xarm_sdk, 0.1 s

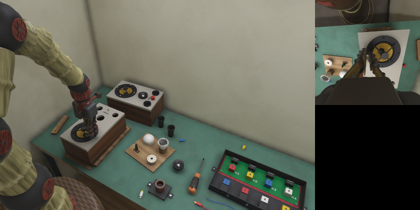R 383 200 162, 0 0 -100, -9 100 0, 7. Base. Camera -30 -477 954, 61 45 -65, 59 -81 0
arm.set_servo_cartesian([382.5, 200.1, 161.9, -179.8, 0.0, -174.7])
arm.set_gripper_position(47)
base.move(0.0, 0.0, 0.0)

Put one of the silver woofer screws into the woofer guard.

arm.set_servo_cartesian([383.3, 199.7, 161.3, -179.8, 0.1, -174.7])
arm.set_gripper_position(2)
base.move(0.0, -0.1, 0.0)
